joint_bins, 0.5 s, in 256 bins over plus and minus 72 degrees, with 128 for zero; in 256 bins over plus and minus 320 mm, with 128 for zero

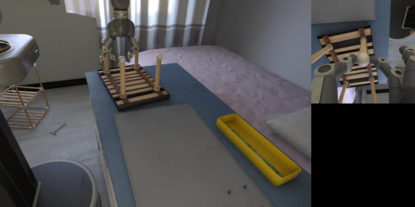R joints 2 24 26 119 -28 47 -157, 490 161 1029, 0 0 -100, -100 3 0, 27, tips 0 -27 175, 30 95 176, 0 24 178, -30 95 176. Torso joints 853. Base. Camera 406 -676 1366, 25 78 -57, 96 -25 7

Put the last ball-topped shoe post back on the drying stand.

112 126 111 128 138 126 204 20 128 128 128 128 128 128 128 128 128 128 128 128 128 128 128 128
